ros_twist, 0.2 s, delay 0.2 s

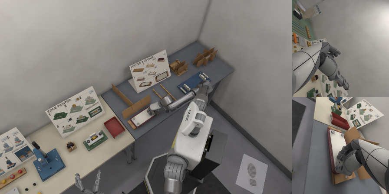R 394 -302 45, 0 -2 -100, 88 47 -1, 27, tips 15 28 134, 26 71 136, 7 71 136, -11 44 66. L 508 451 488, 57 -81 17, -82 -57 2, 104, tips 9 10 133, 25 -112 135, 7 -113 135, -11 -113 131. Base. Camera 146 596 1735, 19 -51 -84, -91 -41 4

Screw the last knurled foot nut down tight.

right_twist: {linear: {x: 0.000, y: -0.005, z: -0.002}, angular: {x: 0.00, y: 0.01, z: 1.49}}
right_gripper: {position: 0.025}
right_thumb: {thumb_x: 0.000, thumb_y: 0.000, thumb_z: 0.000}
right_index: {index_x: 0.000, index_y: 0.000, index_z: 0.000}
right_middle: {middle_x: 0.000, middle_y: 0.000, middle_z: 0.000}
right_ring: {ring_x: 0.001, ring_y: -0.002, ring_z: 0.005}
left_twist: {linear: {x: 0.000, y: 0.000, z: 0.000}, angular: {x: 0.00, y: 0.00, z: 0.00}}
left_gripper: {position: 0.104}
left_thumb: {thumb_x: 0.000, thumb_y: 0.000, thumb_z: 0.000}
left_index: {index_x: 0.000, index_y: 0.000, index_z: 0.000}
left_middle: {middle_x: 0.000, middle_y: 0.000, middle_z: 0.000}
left_ring: {ring_x: 0.000, ring_y: 0.000, ring_z: 0.000}
cmd_vel: {linear: {x: 0.000, y: 0.000}, angular: {z: 0.00}}
